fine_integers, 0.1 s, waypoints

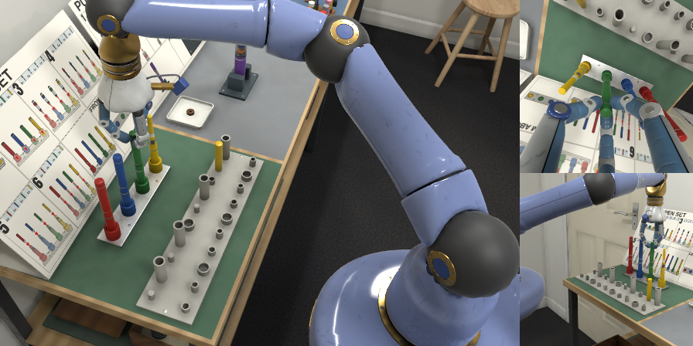R 625 -124 163, 1 -1 -100, 11 99 0, 11, tips 0 -14 146, 12 7 146, -11 7 146. Base. Camera 257 420 801, 15 -64 -75, -95 -31 7
62513,-12385,16320,1748,31284,-77,1138,0,-1406,14616,1192,694,14637,-1125,695,14591,0,0,0

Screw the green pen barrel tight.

62513,-12385,16120,9790,29781,-108,0,0,-708,14314,-8,-6,14038,-236,103,14097,-3,0,0
